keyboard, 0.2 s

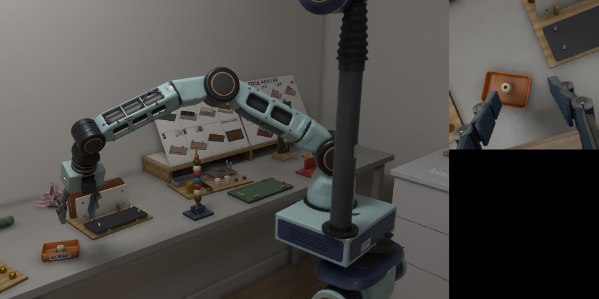R -414 547 1180, -30 88 37, 80 2 61, 70. Base. Camera 677, 0 30 95, 100 1 0

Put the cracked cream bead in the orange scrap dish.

> d3 r2 w1
